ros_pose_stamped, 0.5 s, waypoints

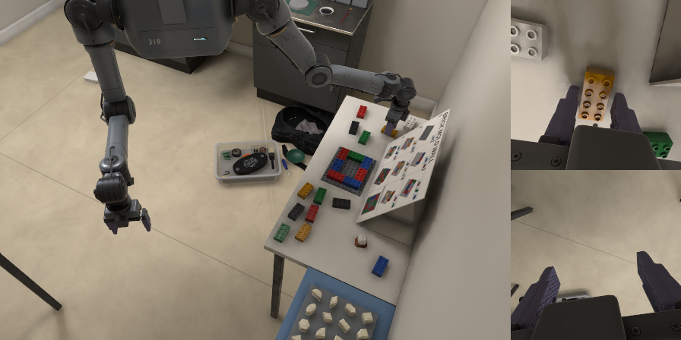R 468 -206 119, 0 0 -100, 0 -100 0, 94. L 41 789 28, 0 0 -100, 75 -66 0, 40. Base. Camera 1117 143 1193, -62 5 -79, 9 100 -1
right_pose: {position: {x: 0.4685, y: -0.2063, z: 0.1188}, orientation: {x: 1.000, y: 0.000, z: 0.000, w: 0.000}}
right_gripper: {position: 0.0940}
left_pose: {position: {x: 0.0410, y: 0.7890, z: 0.0283}, orientation: {x: 0.910, y: 0.414, z: 0.000, w: 0.002}}
left_gripper: {position: 0.0403}
base: {forward: 0.0000, left: 0.0000, turn_left: 0.000}

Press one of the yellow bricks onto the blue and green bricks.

right_pose: {position: {x: 0.4689, y: -0.2056, z: 0.1188}, orientation: {x: 1.000, y: 0.000, z: 0.000, w: 0.000}}
left_pose: {position: {x: 0.0409, y: 0.7901, z: 0.0202}, orientation: {x: 0.910, y: 0.414, z: 0.001, w: 0.000}}
left_gripper: {position: 0.0003}
base: {forward: 0.0001, left: 0.0001, turn_left: 0.000}
